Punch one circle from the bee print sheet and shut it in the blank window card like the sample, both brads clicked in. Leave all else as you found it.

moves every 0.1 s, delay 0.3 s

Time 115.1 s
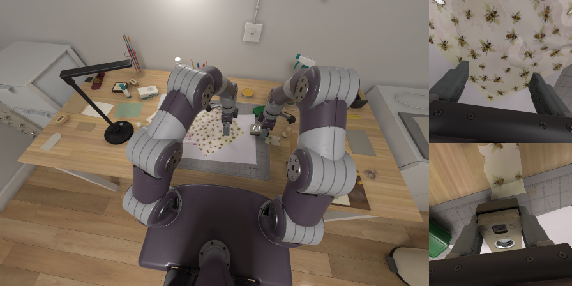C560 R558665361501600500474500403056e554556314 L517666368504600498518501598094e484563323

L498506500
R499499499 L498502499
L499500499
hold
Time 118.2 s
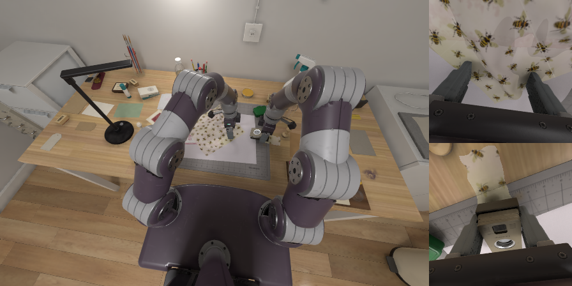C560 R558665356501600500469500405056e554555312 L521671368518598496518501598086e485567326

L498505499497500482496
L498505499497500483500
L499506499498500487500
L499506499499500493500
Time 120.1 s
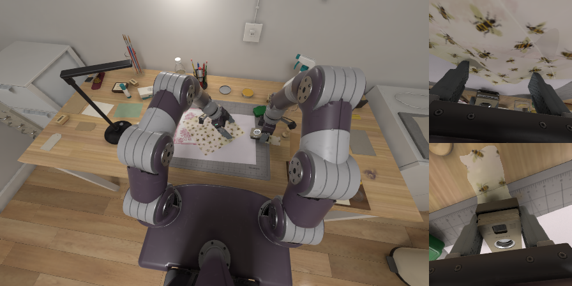C560 R558665356501600500469500405056e554555312 L520670368559580489517501598093e472571330

L500503498
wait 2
L499499498
L499494499500500500490
L500484503500497500490
L500475508501494501460
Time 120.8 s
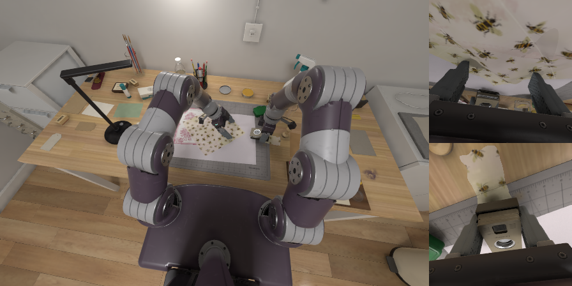C560 R558665356501600500469500405056e554554312 L520670367559580489518501598094e472571330

L499477518501486503466
L499486531500476504500
L498492536500471504500
L496494535500470504500
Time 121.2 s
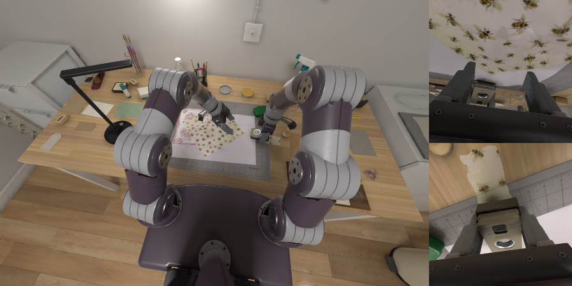C560 R558665356501600499469500405056e554554311 L520662370559581494510500599060e472567328

L494495532499469505500
L492496529499469505500
L490497527499469504500
L489499524498469504500
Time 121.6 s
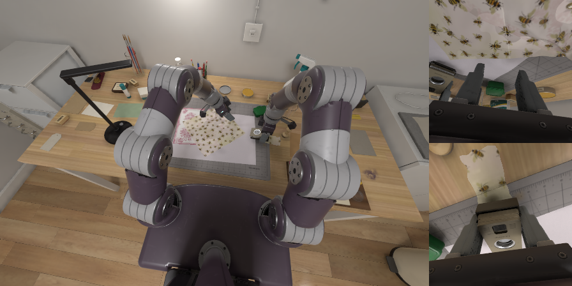C560 R558665356501600499469500405056e554554311 L519659385551585517468501595050e473564326

L488501521497470504500
L487502518497470503500
L486503514497469503500
L485504512496469503500
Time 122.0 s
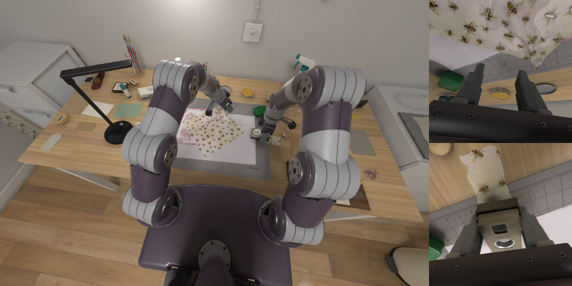C560 R558665356501600500469500405056e554554311 L515659397533588533429500570050e476562328

L484506509496471502500
L484508506497474502500
L489507503498482501500
L495503500
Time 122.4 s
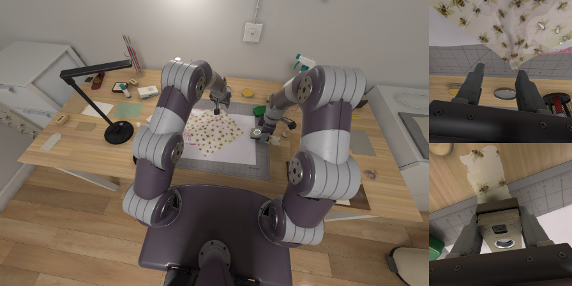C560 R558665356501600500469500405056e554554311 L509660403515591538407500536050e479564330

L498500499
L499499499500500501500
hold
hold
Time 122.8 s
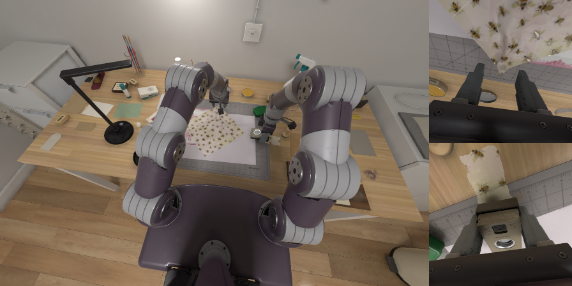C560 R558665356501600499469500405056e554554311 L505663405504593537401500510050e481567332

L500508500497500500494
L501515500495500500500
L501516500496500500500
L500512500498500500500
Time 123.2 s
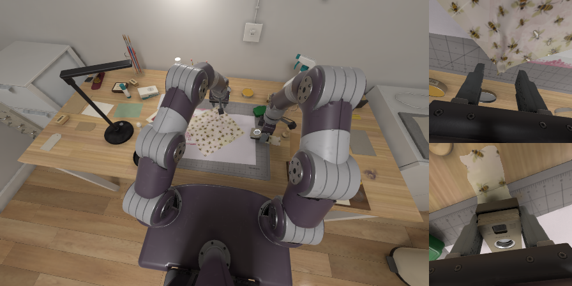C560 R558665356501600500469500405056e554554311 L505663405503593537401499510047e481567332

L499506500499500500500
L499501499
hold
L500499499500500500480
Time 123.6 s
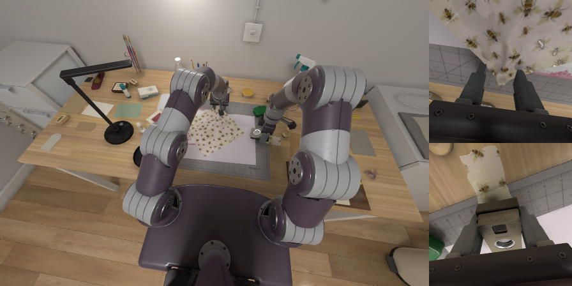C560 R558665356501600500469500405056e554554311 L505670405503595531401500510044e482573335

hold
hold
hold
L499499499500500500490
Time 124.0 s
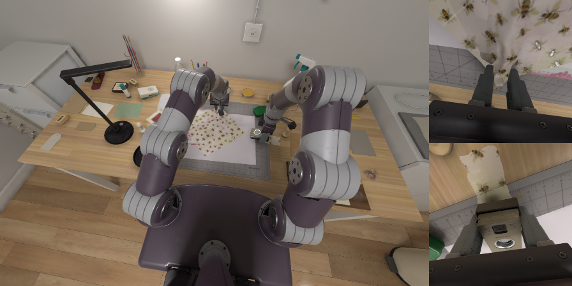C560 R558665356501600500469500405056e554554311 L505670405503595531401500510024e482574335

L499499499500500500490
L499499499500500500497
hold
L500499499
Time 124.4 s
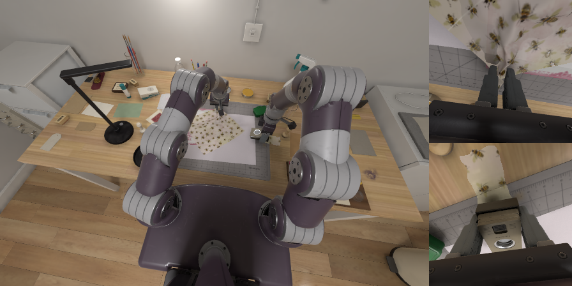C560 R558665356501600500469500405056e554554311 L505670405503595531401499510014e482574335

L500499499501500500497
hold
L501497496500502500503
L503496492500503500500
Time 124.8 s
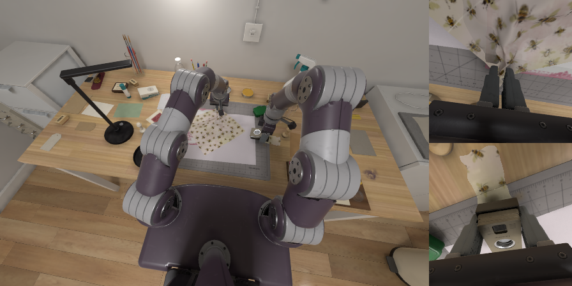C560 R558665356501600500469500405056e554554311 L505670405503595531401499510008e482574335

L504496489500504500500
L505498486500505500500
L506499486500505500500
L505500485500505500500
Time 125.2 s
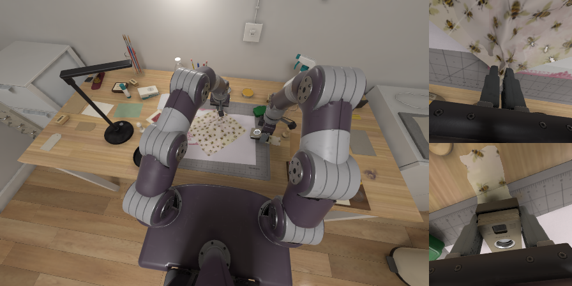C560 R558665356501600499469500405056e554554311 L506669403504595531401499513011e482572334

L505499485499506500500
L505499486499506500500
L505501488500504500500
L503503490500503500539
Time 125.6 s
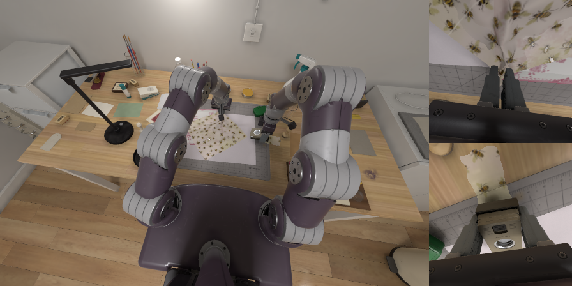C560 R558665356501600499469500405056e554554311 L508669397506595531402499521011e483569331

L501502494
hold
hold
hold
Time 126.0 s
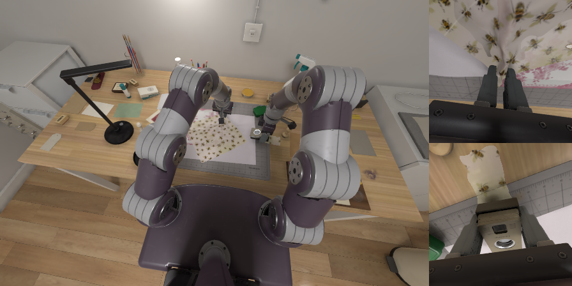C560 R558665356501600499469500405056e554554311 L510670393508595530404499527015e484567330

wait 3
R499498492500502500500 L500485498500501500540
R498498485500504500500 L501472496500503500540
R498498482500504500500 L504476487498514501540
R498499483500504500500 L507488478495525502512
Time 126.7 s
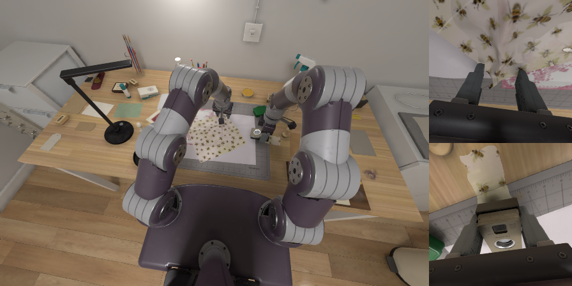C560 R558665356501600500469500405056e554554311 L510670392508595530404499527050e484567330

R498500484500503500500 L508495475494530503500
R498499484499503500500 L509497474495531503500
R498498483500504500500 L509499473495531504500
R498499482500504500500 L508499473495531504500
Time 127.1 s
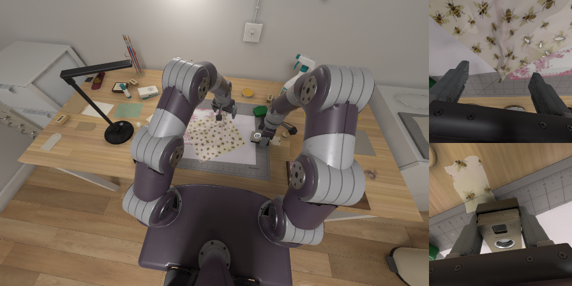C560 R557665350501600500463500407056e553552308 L512662387512596525411499546094e482560326

R498499483500504500500 L507500473496531505500
R498499484499504500500 L506501473497531506500
R499499490 L506501474497530506500
L506502474498530506500
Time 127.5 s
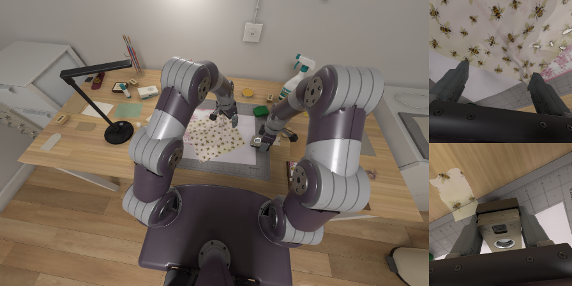C560 R557665342502600500458501409056e553549304 L516661376515598511442499582094e483558323

L506503475499530506500
L506504475499530506500
L505505477500528505500
L504506481501524504500
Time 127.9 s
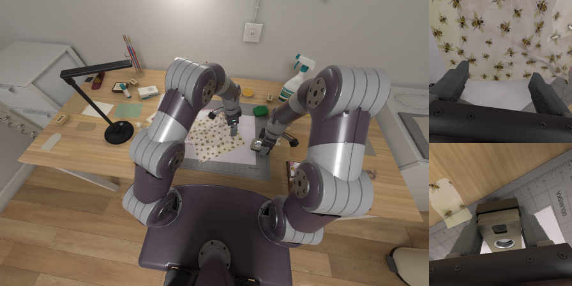C560 R557665338501600499455500411056e553548302 L519662365509600502486499599094e486557320

L502504489500514503500
L501501496
hold
hold
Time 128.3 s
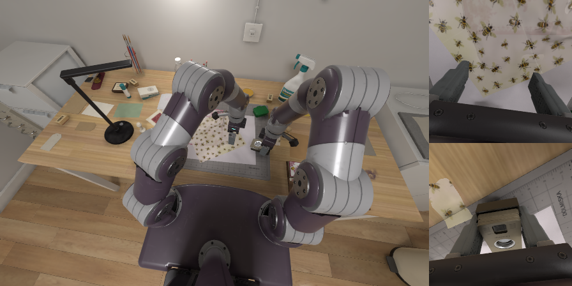C560 R557665338501600499455500411056e553548303 L521664355501600500529500596094e490557316

R499498496501501500500 L498506495500501500500
R498498493501502500500 L498513491500503500500
R498499491500502500500 L499514493
R498499492500502500500 L499512496
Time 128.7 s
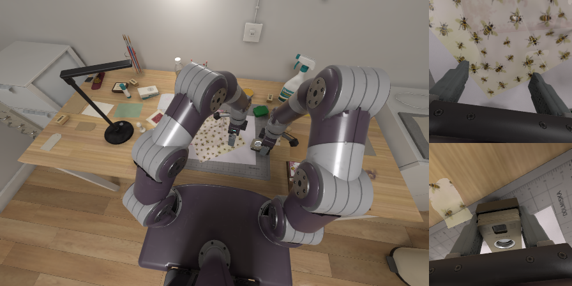C560 R557665338501600499455500411056e553548303 L522665354500600499532501595094e491558316

L499509498
L499505499
R499499499
L499500499500501500500
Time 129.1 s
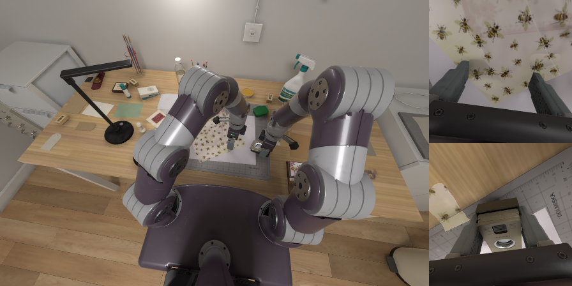C560 R556665335501600500452500412056e552547301 L521671352499600499535501594094e493560317

R499499499
hold
hold
L499502499
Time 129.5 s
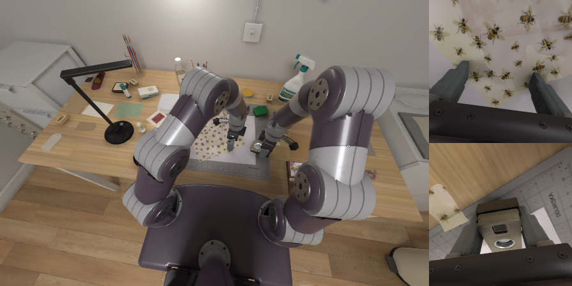C560 R556665335501600500452500412056e552547301 L521672352499600500535501594094e493561318

L499503499
hold
hold
L499504499
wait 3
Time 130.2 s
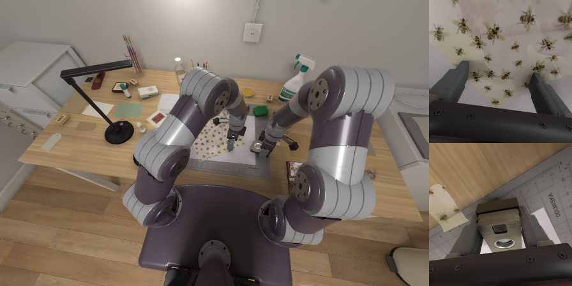C560 R556665335501600500452500412056e552547301 L521672352500600500535501594094e493561318

hold
L499503499500500500493
hold
L499504499
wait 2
L499503499
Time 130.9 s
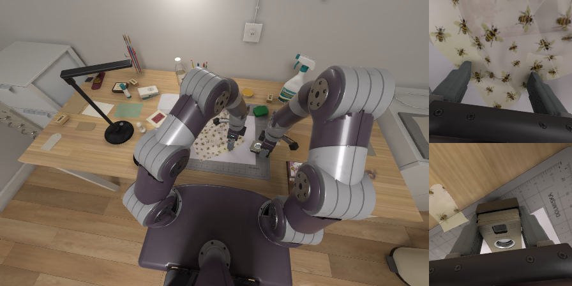C560 R556665335501600500452500412056e552547301 L521672352499600500535501594087e493561318

L499503499499500497500
L499503499497500491500
L499502499495500486500
L499502499494500484500
L499503499494500484500
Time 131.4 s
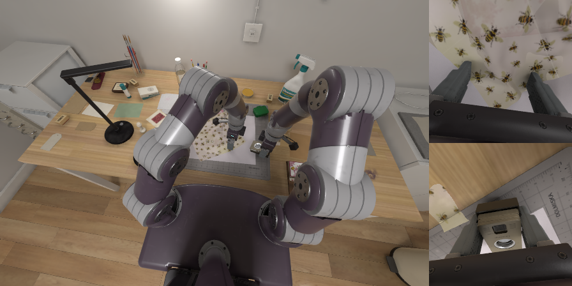C560 R556665335501600500452500412056e552547301 L521672352503600498535501594087e492561318

L498503499494500483500
L498504499494500483500
L499504499494500484500
L498504499494500484497
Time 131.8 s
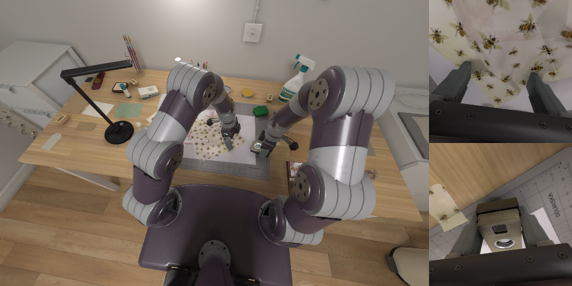C560 R556665335501600500452500412056e553547301 L521671352525596490535501594087e486560321

L498505499494500483500
L499505500495500486500
L499506499498500493500
L499506499500500498500
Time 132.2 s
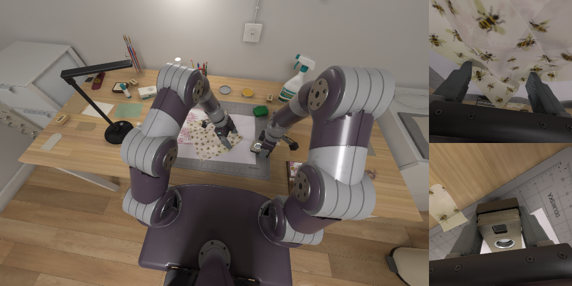C560 R556665335501600500452500412056e553547301 L521670352548586481535501594085e478563326

hold
hold
hold
hold
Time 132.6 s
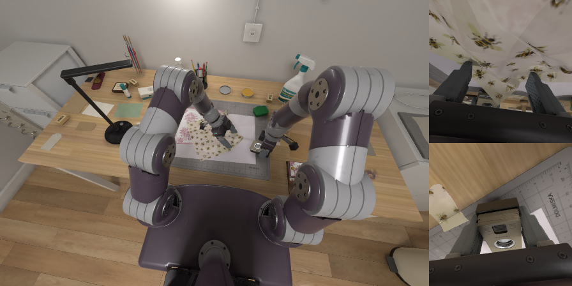C560 R556665335501600500452500412056e553547301 L521670353556580478535501594084e475566329

hold
hold
L499506499
L499505499
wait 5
L499505499501500501504
hold
hold
L499505499
hold
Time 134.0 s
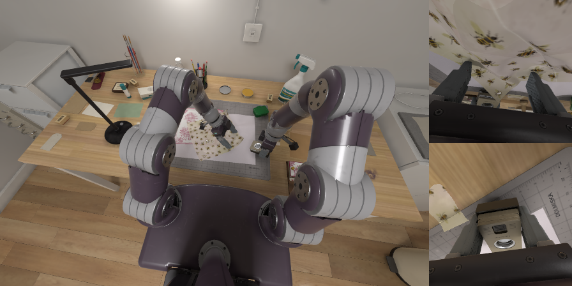C560 R556665335501600500452500412056e552547301 L521670353556580478535501594088e475566329

hold
L499504499
hold
R498500500
R496502502
R494503503
R493503503
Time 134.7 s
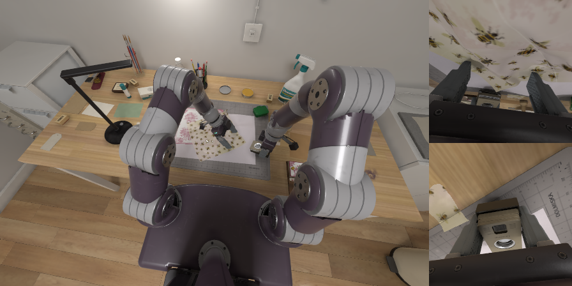C560 R556665335501600500452500412056e552547301 L521670353556580478535501594088e475566329

R493503503500500501500
R494502502
R496501501
hold
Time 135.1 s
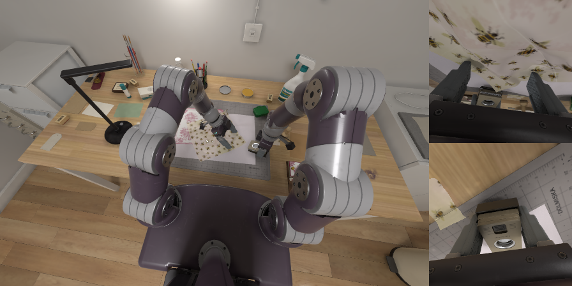C560 R554667336502600499452500412056e551549303 L521670353556580478535501594088e475566329

hold
R498499500
R496499501
hold
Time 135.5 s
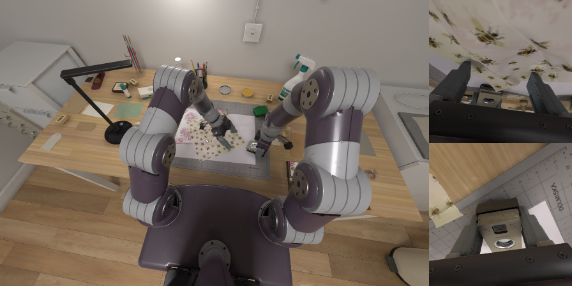C560 R552668337501600499452500412056e551549304 L521670353556580478535501594088e475566329

hold
hold
R498499500
R496498501
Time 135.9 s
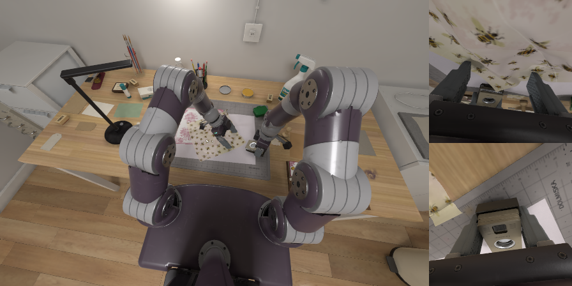C560 R551668338501600499452500412056e550549304 L521670353556580478535501594088e475566329

hold
hold
hold
R498499500
R496499500
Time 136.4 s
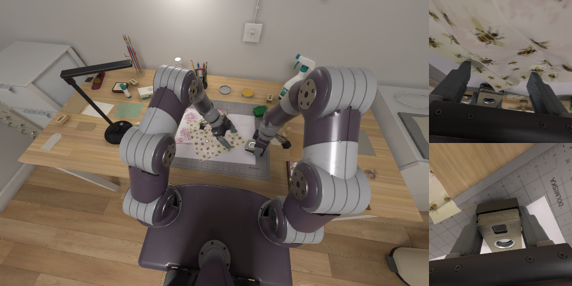C560 R550667338501600499452500412056e550549304 L521670353556580478535501594088e475566329

hold
R499499500
hold
hold
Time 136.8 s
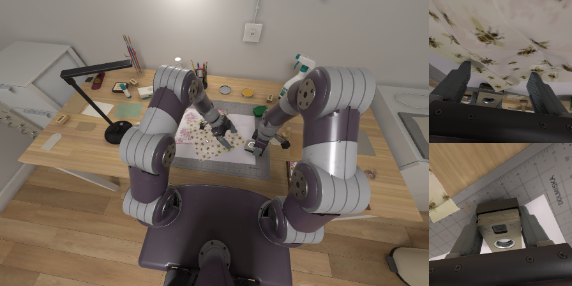C560 R549667338501600499452500412056e549549304 L521670353556580478535501594088e475566329

R499498500
R498498500
hold
R498499500
R498499500
hold
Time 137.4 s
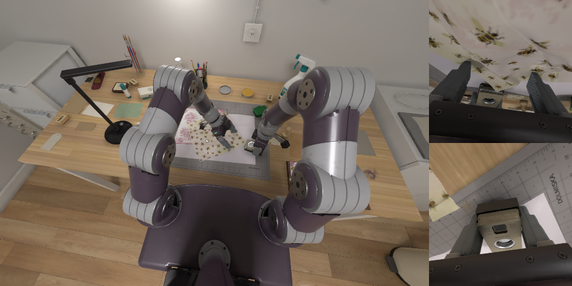C560 R549667338501600499452500412056e549549304 L521670353556580478535501594088e475566329

hold
R500500500
hold
R500500499
hold
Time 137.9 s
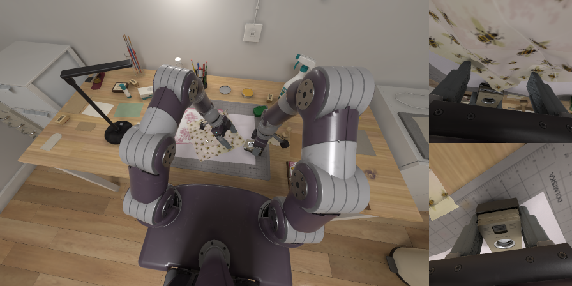C560 R549667338501600499452500412056e549549304 L521670353556580478535501594088e475566329

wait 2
R498499500
R497499501
R496499501
R496499501
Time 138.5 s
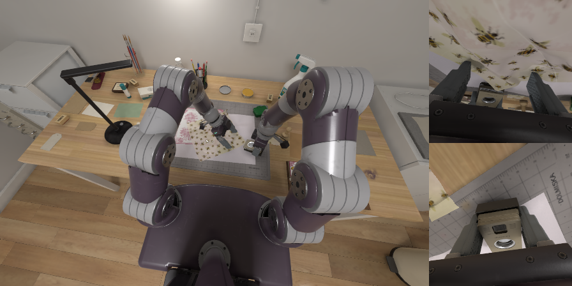C560 R549668338501600499452500412056e549550304 L521670353556580478535501594088e475566329

R497499501
R497499501
hold
hold
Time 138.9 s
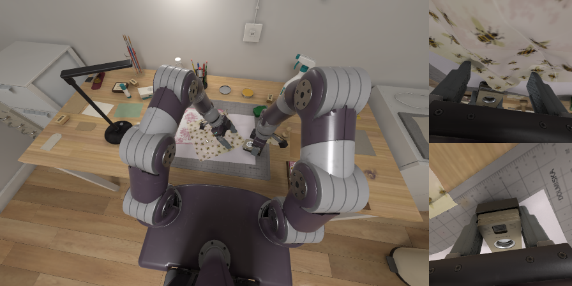C560 R547668339501600499452500412056e548550305 L521670353556580478535501594088e475566329

hold
L499504499501500500506
hold
hold
L500504498
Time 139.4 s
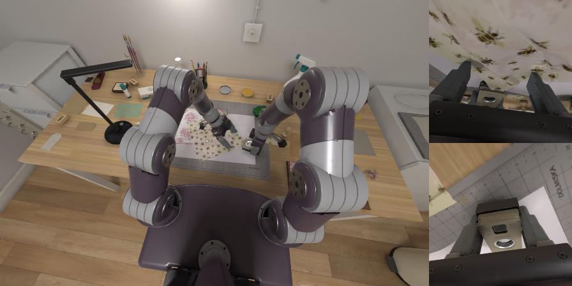C560 R547668339501600499452500412056e548550305 L521670353556580478535501594088e475566329

R499498500500500499500 L499500498
R498498500500500498500 L499492498
R497498501499500498500 L493486501
R497497500499500498500 L482485505
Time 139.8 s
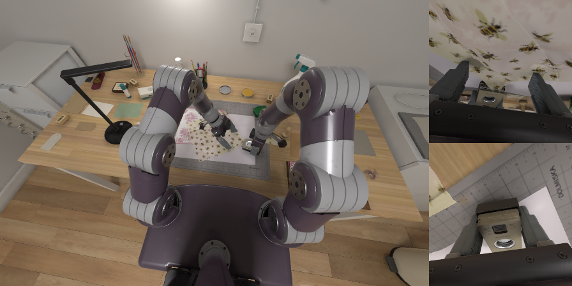C560 R547668339501600499452500412056e548550305 L520670353557580479535501594094e475566329

R498498500 L473492507
L470500509
L476507507
L488512503
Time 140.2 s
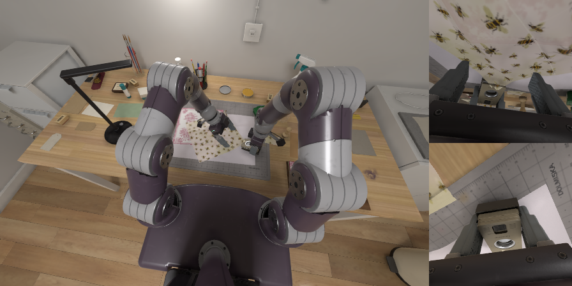C560 R546667339503600498452500412056e546550305 L518666353556580479535500594094e472562327

L496513500
L499509500
L500504500
L500503499
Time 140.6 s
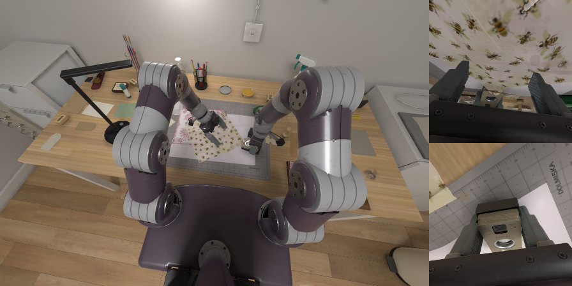C560 R546667340504600498452500412056e546550305 L507668356557580479535500594094e467564330

hold
hold
hold
hold
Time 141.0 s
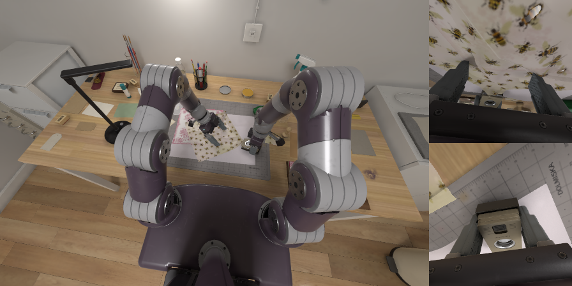C560 R546667340504600498452500412056e546550305 L507670357556580478535501594094e466566331

R498498500499501498500
R497497500499502497500
R496497499499502497500
R496498499498502498500
R496498499498502498500
